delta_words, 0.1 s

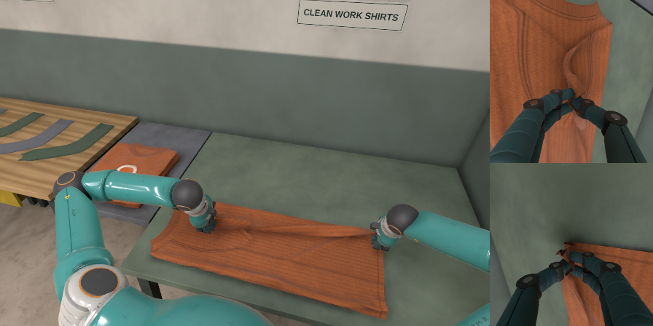R 399 739 619, 15 85 50, -23 52 -82, 0, tips 0 -8 145, 12 5 146, -12 5 146. L -102 706 649, 13 88 46, 23 -48 85, 0, tips 0 8 145, 12 -3 146, -12 -4 146. Base. Camera 787, 0 60 80, 100 0 0

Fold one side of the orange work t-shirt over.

R left 1 down 3 near 3 tipaway 1 tipright 1t500531479i500474485m500476486 L left 1 down 15 near 6 tipaway 0t500469480i500525484m500523486
